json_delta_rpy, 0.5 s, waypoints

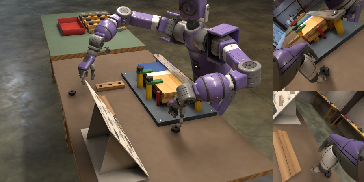R 636 -233 124, 0 1 -100, 94 35 0, 35, tips 15 13 125, 15 81 126, 7 44 74, -10 40 66. L 423 287 68, -1 1 -100, 34 94 0, 36, tips 15 -11 124, 15 -82 125, 7 -44 74, -10 -40 66. Base. Camera 1250 1177 847, -49 -74 -46, -83 55 0

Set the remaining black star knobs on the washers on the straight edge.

{"right": {"position": {"x": 49.3, "y": -72.4, "z": -26.7}, "rotation": {"roll": -0.4, "pitch": -0.3, "yaw": -37.6}, "grip": 0.37, "thumb": {"thumb_x": 0.1, "thumb_y": -0.3, "thumb_z": 0.0}, "index": {"index_x": 0.0, "index_y": 0.2, "index_z": 0.0}, "middle": {"middle_x": 0.0, "middle_y": 0.0, "middle_z": 0.1}, "ring": {"ring_x": 0.0, "ring_y": 0.0, "ring_z": 0.1}}, "left": {"position": {"x": 0.0, "y": -0.3, "z": -0.3}, "rotation": {"roll": 0.2, "pitch": -0.1, "yaw": 0.1}, "thumb": {"thumb_x": 0.1, "thumb_y": 0.2, "thumb_z": 0.0}, "index": {"index_x": 0.1, "index_y": 0.6, "index_z": 0.0}, "middle": {"middle_x": 0.0, "middle_y": 0.0, "middle_z": -0.6}, "ring": {"ring_x": 0.0, "ring_y": 0.0, "ring_z": 0.1}}, "base": {"forward": -0.2, "left": 0.1, "turn_left": 0.0}}
